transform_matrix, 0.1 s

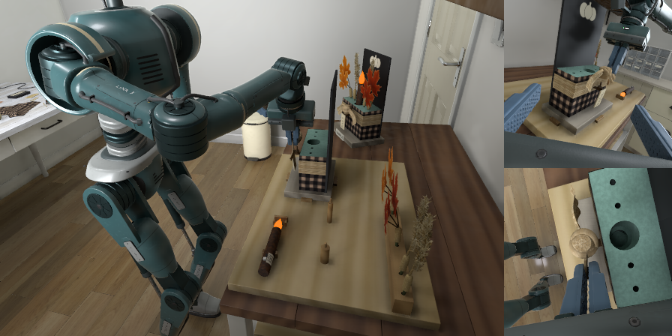R 463 19 166, -1 35 -93, 100 0 -2, 5. L 388 244 163, 58 -82 1, -82 -58 -1, 110. Base. Camera 594 -761 545, -27 82 -50, 96 27 -7
right matrix: 0.009 1.000 -0.013 0.463 0.935 -0.004 0.355 0.019 0.355 -0.016 -0.935 0.166; gripper: 0.005
left matrix: -0.011 -0.815 0.579 0.388 0.002 -0.579 -0.815 0.244 1.000 -0.008 0.008 0.163; gripper: 0.110
base: 0.000 0.000 0.000

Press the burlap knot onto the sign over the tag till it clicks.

right matrix: 0.013 1.000 -0.002 0.465 0.936 -0.011 0.353 0.021 0.353 -0.006 -0.936 0.160; gripper: 0.000
left matrix: -0.012 -0.815 0.579 0.389 0.001 -0.579 -0.815 0.244 1.000 -0.009 0.008 0.164
